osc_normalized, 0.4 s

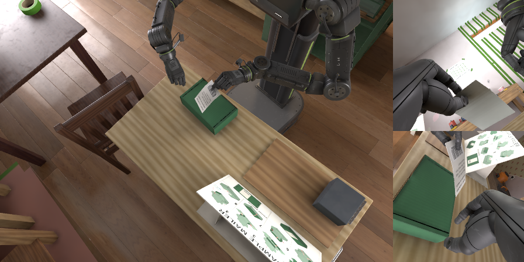R 493 -98 140, 0 0 -100, 28 96 0, 15, tips 13 20 105, 13 58 106, 6 37 62, -8 34 56, -18 33 50. L 439 47 180, 87 -17 -45, -45 8 -89, 0, tips 14 -36 103, 14 -44 105, 6 -38 53, -8 -36 47, -18 -35 43. Base. Camera 774 474 1071, -18 -35 -92, -75 65 -11

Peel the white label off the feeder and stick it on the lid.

[0.040, 0.017, -0.008, 0.011, -0.008, 0.133, 0.64, 0.000, 0.000, 0.000, 0.000, 0.000, 0.000, 0.000, 0.000, 0.000, 0.000, 0.000, 0.000, 0.000, 0.000, 0.000, -0.009, -0.226, -0.138, -0.052, -0.053, 0.372, 1.00, 0.000, 0.000, 0.000, 0.000, 0.000, 0.000, 0.000, 0.000, 0.000, 0.000, 0.000, 0.000, 0.000, 0.000, 0.000, 0.000, 0.000, 0.000]
